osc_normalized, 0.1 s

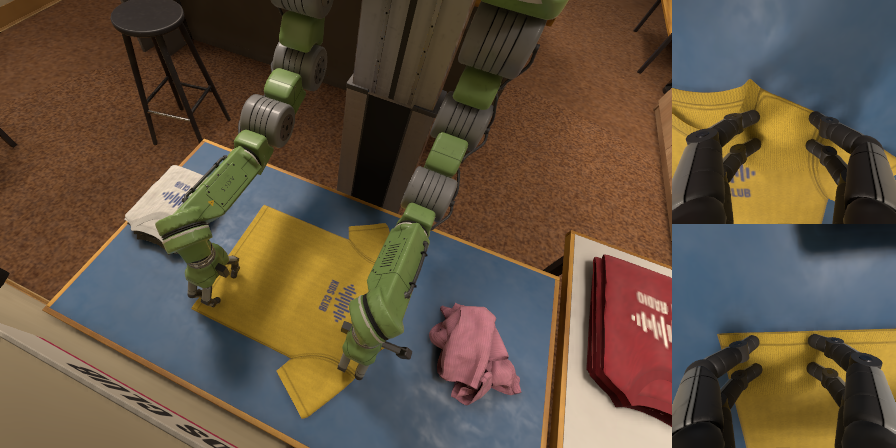R 576 -178 837, 0 0 -100, -100 -1 0, 53, tips 18 -35 147, 18 35 146, -18 35 146, -18 -35 146. L 570 187 836, 0 0 -100, 100 2 0, 54, tips 18 35 147, 18 -35 147, -18 -35 147, -18 35 146. Base. Camera 754 165 1615, -50 -18 -85, -42 91 6

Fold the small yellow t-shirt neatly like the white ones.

[-0.002, 0.000, -0.004, 0.000, 0.000, 0.000, 0.44, 0.000, 0.032, -0.006, 0.000, -0.041, -0.009, 0.000, -0.041, -0.009, 0.000, 0.042, -0.009, 0.001, 0.000, -0.003, 0.000, 0.000, 0.000, 0.44, 0.000, -0.030, -0.007, 0.000, 0.045, -0.011, 0.000, 0.045, -0.011, 0.000, -0.045, -0.012, 0.000, 0.000, 0.000]
